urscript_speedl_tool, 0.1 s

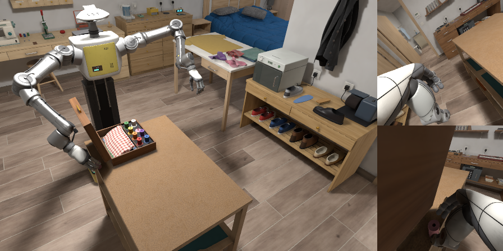R -500 1000 1002, 35 87 35, 71 0 -71, 46, tips 14 20 134, 25 81 136, 7 82 135, -11 82 131. L 68 861 1601, 0 99 -11, -65 9 76, 50, tips 13 -18 134, 25 -83 136, 7 -83 135, -11 -84 131. Base. Camera 1054, 1 59 81, 100 -2 0

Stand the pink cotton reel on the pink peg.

speedl(in_tool([-0.008, -0.002, 0.049, 0.00, 0.00, 0.00]), a=5) # right
rq_move(144) # right
set_thumb([0.000, 0.000, 0.000]) # right
set_index([0.000, 0.000, 0.000]) # right
set_middle([0.000, 0.000, 0.000]) # right
set_ring([0.000, 0.000, 0.000]) # right
speedl(in_tool([0.000, 0.000, 0.000, 0.00, 0.00, 0.00]), a=5) # left
rq_move(132) # left
set_thumb([0.000, 0.000, 0.000]) # left
set_index([0.000, 0.000, 0.000]) # left
set_middle([0.000, 0.000, 0.000]) # left
set_ring([0.000, 0.000, 0.000]) # left
set_base([0.000, 0.000, 0.00])
